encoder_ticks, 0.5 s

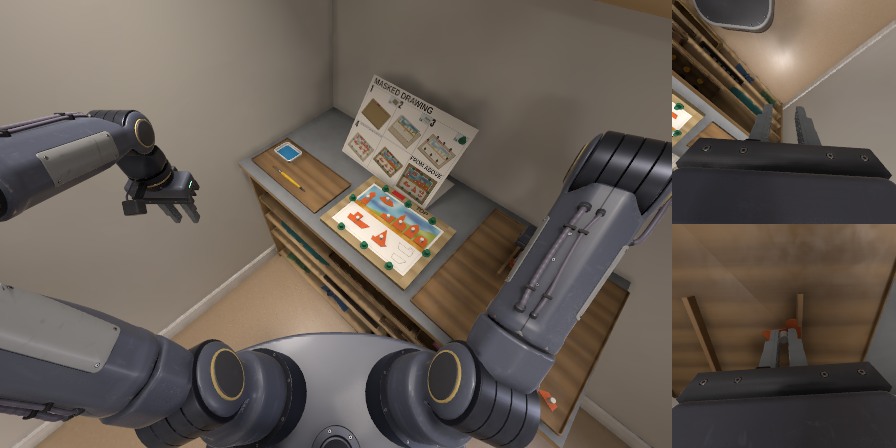R joints 19 44 -40 89 21 41 -17, 387 -533 60, 0 0 -100, 69 73 1, 11. L joints 21 9 11 103 -24 66 0, 397 336 272, 0 1 -100, -1 100 1, 30. Torso joints 566. Base. Head 0 56. Camera 44 0 768, 56 0 -83, 0 -100 0
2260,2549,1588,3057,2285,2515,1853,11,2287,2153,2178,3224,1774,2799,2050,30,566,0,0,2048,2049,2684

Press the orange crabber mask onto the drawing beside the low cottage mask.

2185,2485,1666,3162,2133,2461,1585,0,2287,2153,2178,3224,1775,2799,2049,30,566,0,0,2048,2049,2684
